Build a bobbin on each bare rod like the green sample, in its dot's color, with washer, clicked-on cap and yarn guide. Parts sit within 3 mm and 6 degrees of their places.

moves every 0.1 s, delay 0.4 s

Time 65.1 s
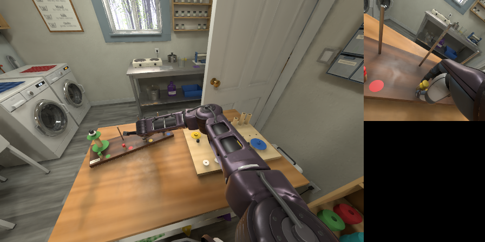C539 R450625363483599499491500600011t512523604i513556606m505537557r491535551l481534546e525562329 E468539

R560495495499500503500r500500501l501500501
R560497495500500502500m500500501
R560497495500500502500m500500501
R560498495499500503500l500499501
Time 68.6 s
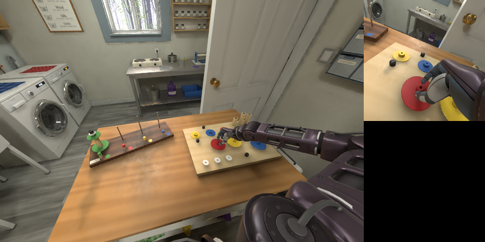C539 R550623356466594497490500600009t513524604i513554606m506537562r491534556l482533550e602553284 E468539

Rt501510497i501491496m500500498r500500498l501501498
Rt501514495i502486494m500500497
Rr500500497
R496495500t501512496i502489496m500500497l501500498
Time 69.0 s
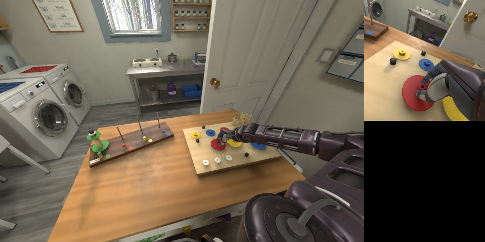C539 R550624356466594497491500600007t513525605i513551606m506537562r491534556l482533550e602554285 E468539

R492486500t501507498i501494498r500500498
R480479501t501505499i501495499m500500497r500500498l500500498
R465477502r500500498l500500498
R452479503m500500497r500500498
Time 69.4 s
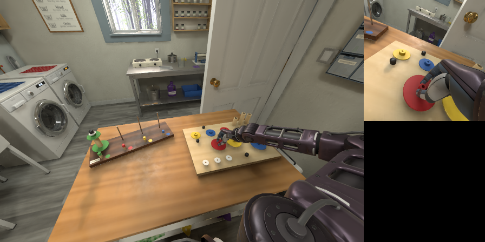C539 R549623356466594497490500600004t513527604i513549604m506537559r491534553l482533548e602554285 E468539

R446483503t501507498i501492498r500501498l500501498
R443485504t501506498i501494498
R442487504t501508498i501493498r500501498
R442488504t500506498i500494498m500501499l500501499
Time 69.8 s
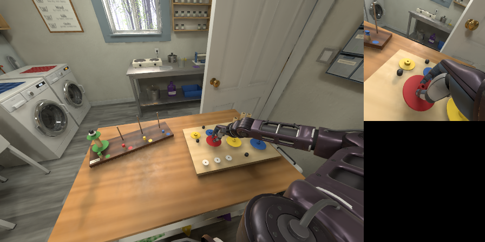C539 R538615357466594497491500600005t513526604i513550605m506537556r492533551l482533546e600554289 E468539

R441487503r500501499
R442487503t500506499
R442487503e459499535
R442488503t501506499m500499501l501499500e455496533
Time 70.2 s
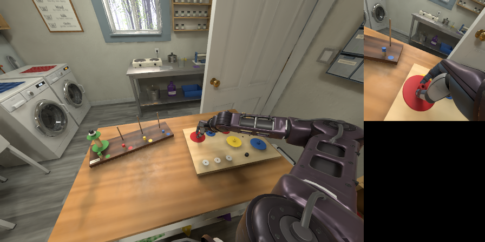C539 R515610359466594497491500600005t513526604i513550605m506537554r492534549l482535544e590556303 E468539

R443487504
R442487503
R443487503
R442488503
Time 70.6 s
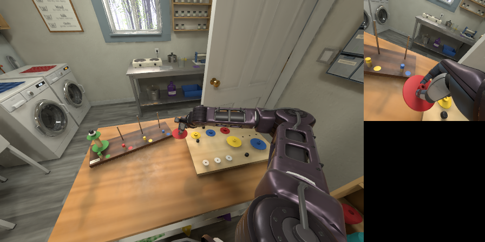C539 R492605360466594497491500600006t513526604i513550605m506538554r492535548l482535544e573556317 E468539

R443488503
R443487503t501507498i501494498e446493511
R443487503t501509497i501492497m500500499e445491506
R443486503t501510497i502491497m500501499r500501499l500501500
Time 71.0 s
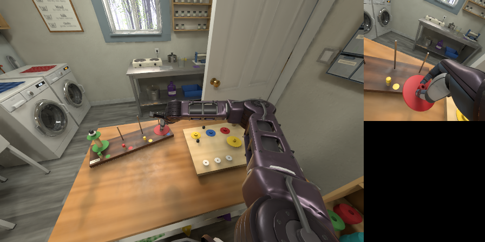C539 R469600362466594496491500600005t513526604i513550605m506537555r492535548l482534544e553555327 E468539

R442487503t501511496i502489496l500501499
R444488502t501512496i502488496m500501499
R446490502t501514496i502486495
R454494502t501513496
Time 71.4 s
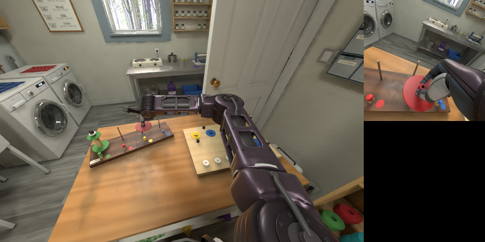C539 R446595364466594496491501600005t513526604i513550605m506537554r492535548l482534544e530552330 E468539

R464497502
R475503501
R484508501
R491510500t501509498i501491497m500500499
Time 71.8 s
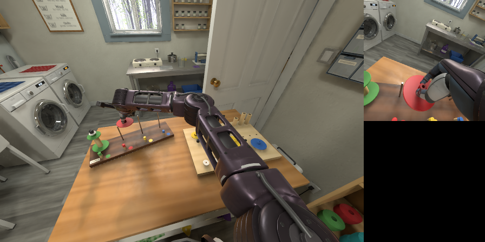C539 R425592365466594496491501600004t513527604i514549605m506538553r492536547l482535543e508552326 E468539

R496508499t501505499i501495498
R499504499m500499501l500500501
Rr500500501
Rt500506498l500499501
